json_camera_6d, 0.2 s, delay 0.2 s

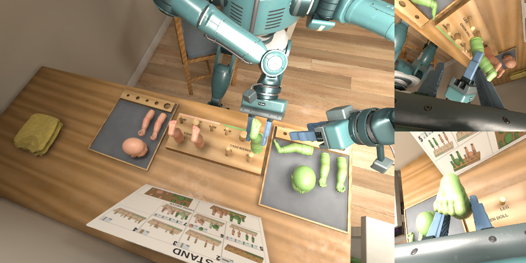R 170 21 587, -9 93 37, -85 -26 45, 33. L 263 0 501, -37 5 93, -87 33 -37, 53. Base. Camera 755, -8 -44 -90
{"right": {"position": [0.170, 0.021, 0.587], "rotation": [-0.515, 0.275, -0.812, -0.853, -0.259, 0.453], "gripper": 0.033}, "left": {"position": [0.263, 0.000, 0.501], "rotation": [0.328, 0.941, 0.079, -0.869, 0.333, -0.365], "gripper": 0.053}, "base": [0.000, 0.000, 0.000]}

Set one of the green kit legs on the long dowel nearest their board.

{"right": {"position": [0.174, 0.040, 0.605], "rotation": [-0.338, 0.427, -0.839, -0.935, -0.252, 0.248], "gripper": 0.001}, "left": {"position": [0.263, 0.000, 0.501], "rotation": [0.328, 0.941, 0.079, -0.869, 0.333, -0.365], "gripper": 0.053}, "base": [0.000, 0.000, 0.000]}
